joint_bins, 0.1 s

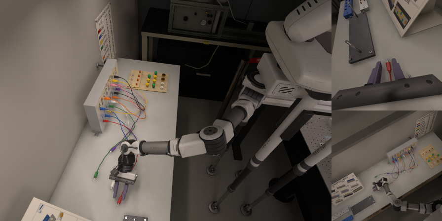R joints -59 93 119 71 124 73 -111, 800 433 852, 8 71 -70, 99 -12 0, 29. Torso joints 677. Base. Camera 645 717 1760, 0 -67 -74, -99 -9 9

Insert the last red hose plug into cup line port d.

129 126 129 126 129 127 127 66 128 128 128 128
